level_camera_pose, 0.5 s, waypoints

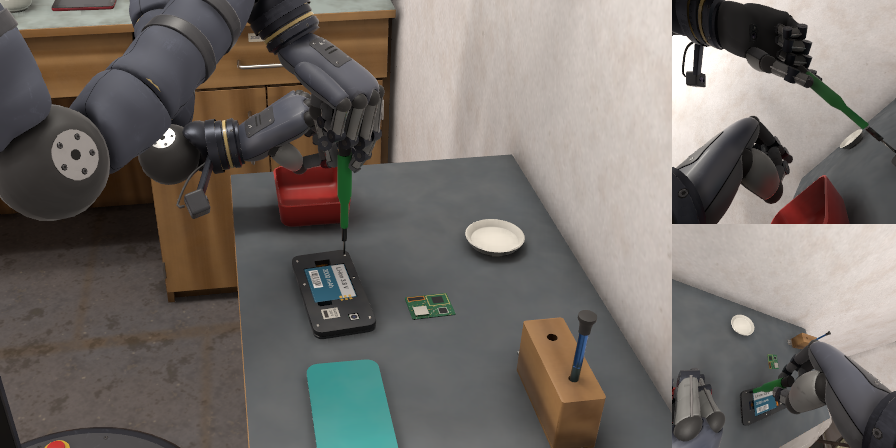R 7 469 832, -3 99 -12, 90 -2 -44, 3, tips 15 34 124, 16 59 125, 6 45 63, -10 43 56, -22 42 50. L 16 527 945, 85 49 19, -51 86 6, 0, tips 21 -44 80, 18 -48 125, 6 -43 74, -10 -40 67, -22 -39 60. Base. Camera 1489, 0 56 83, 100 1 0
R502617458497599488590498456003t500500500i500500500m500500500r500500500l500500500 L504632486585549519449586506000t500500500i500500500m500500500r500500500l500500500 B500500500

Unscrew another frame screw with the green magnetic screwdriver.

R502617458497599488590498456000t502518494i503482493r500499500 Lt500500499
